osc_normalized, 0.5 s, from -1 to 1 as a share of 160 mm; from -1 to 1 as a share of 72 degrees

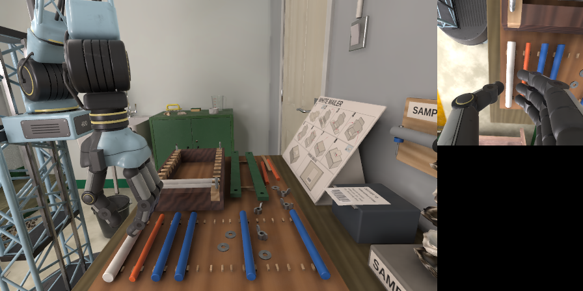R 420 -421 79, 0 0 -100, 100 -8 0, 24, tips 0 -25 176, 30 22 178, 0 22 179, -30 22 178. Camera 595 -820 322, 3 96 -27, 100 -4 -5

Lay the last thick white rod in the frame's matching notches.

[-0.001, -0.001, -0.229, 0.000, 0.000, 0.000, 0.68, 0.000, 0.000, 0.000, 0.000, 0.000, 0.000, 0.000, 0.000, 0.000, 0.000, 0.000, 0.000]
